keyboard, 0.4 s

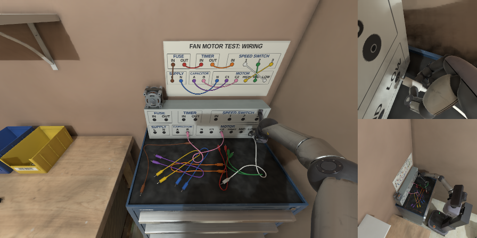R 394 530 524, -33 73 60, 88 47 -9, 1, tips 14 29 90, 15 48 92, 6 38 53, -8 37 47. Base. Head 6 38. Camera 1531, 0 61 79, 100 0 0

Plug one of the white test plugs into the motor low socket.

> d1 w2 l1 x1
